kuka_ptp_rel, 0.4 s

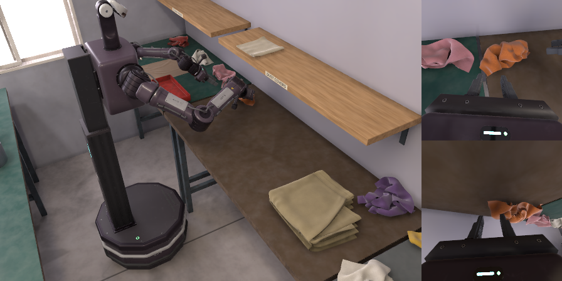R joints 51 35 -52 80 -47 -20 -115, 679 -103 77, 57 44 -69, -61 79 1, 36. L joints 46 47 -58 108 -41 -47 -87, 599 123 93, 71 -19 -68, -26 -97 0, 40. Torso joints 676. Base. Camera -272 -1699 1176, 33 73 -59, 89 -45 -7

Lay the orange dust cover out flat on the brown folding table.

R: PTP_REL {A1 2.66, A2 -5.09, A3 -2.16, A4 -10.05, A5 0.62, A6 3.84, A7 -4.76}
L: PTP_REL {A1 -0.01, A2 0.03, A3 0.00, A4 0.06, A5 0.00, A6 -0.03, A7 0.02}
